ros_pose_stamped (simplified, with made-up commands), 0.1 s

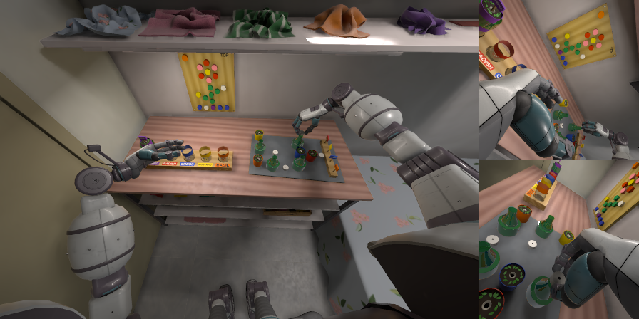R 732 -461 126, 0 0 -100, 35 94 0, 20, tips 22 39 152, 34 80 154, 8 79 153. L 541 160 296, 8 -100 0, -87 -7 50, 79, tips 22 -8 153, 33 -108 155, 9 -108 154. Base. Head -8 53. Camera 122 -11 745, 60 -9 -80, -15 -99 0
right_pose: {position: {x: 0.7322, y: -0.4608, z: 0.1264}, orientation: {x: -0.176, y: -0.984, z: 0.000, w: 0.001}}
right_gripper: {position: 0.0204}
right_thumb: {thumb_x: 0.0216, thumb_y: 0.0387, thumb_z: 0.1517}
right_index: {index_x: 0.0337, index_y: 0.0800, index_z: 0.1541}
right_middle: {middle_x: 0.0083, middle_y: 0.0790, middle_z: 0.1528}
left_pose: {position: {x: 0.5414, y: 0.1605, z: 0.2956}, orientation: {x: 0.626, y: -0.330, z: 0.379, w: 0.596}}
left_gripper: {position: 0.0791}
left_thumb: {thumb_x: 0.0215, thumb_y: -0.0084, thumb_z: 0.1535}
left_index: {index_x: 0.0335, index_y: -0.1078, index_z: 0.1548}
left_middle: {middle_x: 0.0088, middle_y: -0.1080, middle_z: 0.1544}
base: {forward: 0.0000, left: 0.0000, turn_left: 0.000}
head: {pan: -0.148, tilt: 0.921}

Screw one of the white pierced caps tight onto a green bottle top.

right_pose: {position: {x: 0.7316, y: -0.4617, z: 0.1118}, orientation: {x: -0.177, y: -0.984, z: 0.000, w: 0.001}}
right_gripper: {position: 0.0059}
right_thumb: {thumb_x: 0.0237, thumb_y: 0.0577, thumb_z: 0.1457}
right_index: {index_x: 0.0319, index_y: 0.0685, index_z: 0.1508}
right_middle: {middle_x: 0.0082, middle_y: 0.0708, middle_z: 0.1498}
left_pose: {position: {x: 0.5414, y: 0.1604, z: 0.2957}, orientation: {x: 0.626, y: -0.330, z: 0.379, w: 0.596}}
left_gripper: {position: 0.0792}
left_thumb: {thumb_x: 0.0217, thumb_y: -0.0085, thumb_z: 0.1535}
left_index: {index_x: 0.0334, index_y: -0.1082, index_z: 0.1548}
left_middle: {middle_x: 0.0088, middle_y: -0.1084, middle_z: 0.1545}
base: {forward: 0.0001, left: 0.0000, turn_left: 0.000}
